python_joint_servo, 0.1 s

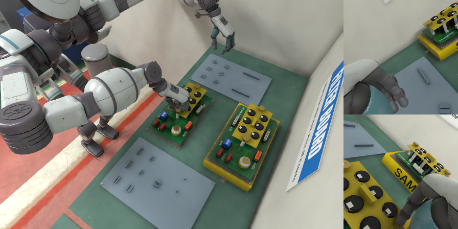R joints 144 29 -105 114 63 -62 73, 725 74 895, 3 1 -100, 93 37 3, 9, tips 19 37 154, 25 77 155, 9 56 87. L joints 148 81 -99 108 79 -67 30, 726 486 975, 1 -1 -100, -100 0 -1, 29, tips 22 -33 153, 34 -82 155, 9 -83 154. Torso joints 269. Base. Camera 1031 -477 1721, -31 50 -81, 84 54 2
right.servo_j([2.513, 0.507, -1.835, 1.987, 1.104, -1.088, 1.279])
right.gripper.move(0.009)
right.move_thumb(0.019, 0.037, 0.154)
right.move_index(0.025, 0.077, 0.155)
right.move_middle(0.009, 0.056, 0.087)
left.servo_j([2.588, 1.411, -1.734, 1.887, 1.384, -1.167, 0.523])
left.gripper.move(0.029)
left.move_thumb(0.022, -0.033, 0.153)
left.move_index(0.034, -0.082, 0.155)
left.move_middle(0.009, -0.083, 0.154)
torso.move(0.269)
base.move(0.000, 0.000, 0.000)

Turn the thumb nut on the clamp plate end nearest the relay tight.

right.servo_j([2.513, 0.507, -1.835, 1.987, 1.104, -1.089, 1.280])
right.gripper.move(0.008)
right.move_thumb(0.022, 0.036, 0.153)
right.move_index(0.024, 0.079, 0.155)
left.move_middle(0.009, -0.082, 0.154)
